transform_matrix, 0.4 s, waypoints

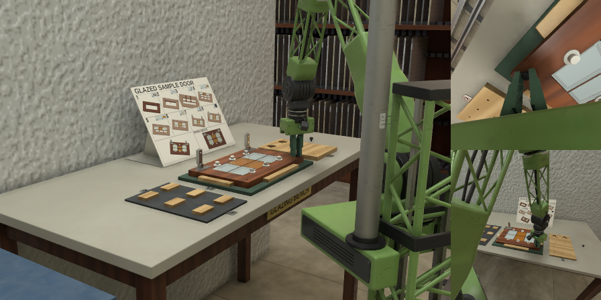R 588 16 18, 0 0 -100, -6 100 0, 13. Base. Camera -965 892 497, 90 -35 -25, -37 -93 0
matrix: -0.998 -0.062 -0.003 0.588 -0.062 0.998 -0.002 0.016 0.003 -0.002 -1.000 0.018; gripper: 0.013
base: 0.000 0.000 0.000

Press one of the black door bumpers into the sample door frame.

matrix: -0.998 -0.065 0.000 0.588 -0.065 0.998 -0.001 0.016 0.000 -0.001 -1.000 0.009; gripper: 0.006
